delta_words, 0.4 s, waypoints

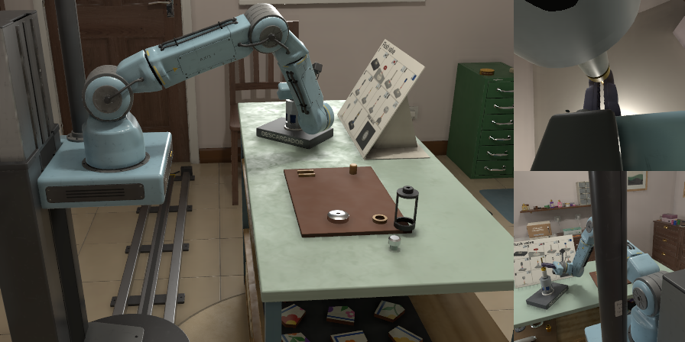R 119 411 1718, -22 -43 88, -97 0 -24, 6. Base. Camera 612, 0 39 92, 100 1 0

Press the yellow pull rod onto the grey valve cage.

R down 4 near 1 close 5
